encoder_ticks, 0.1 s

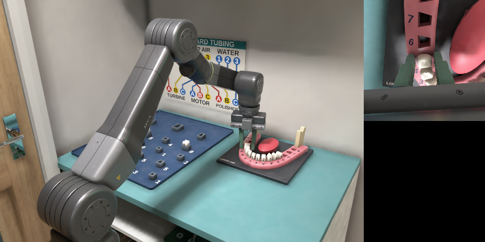R joints 0 56 56 0 68 -18, 706 -67 46, 0 0 -100, 31 -95 0, 29. Torso joints 453. Base. Camera -256 -512 595, 73 55 -40, 59 -81 -4
2049,2689,2684,2047,2818,1841,29,453,0,0,2048

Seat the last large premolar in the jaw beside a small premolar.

2049,2688,2684,2047,2819,1841,35,453,0,0,2048
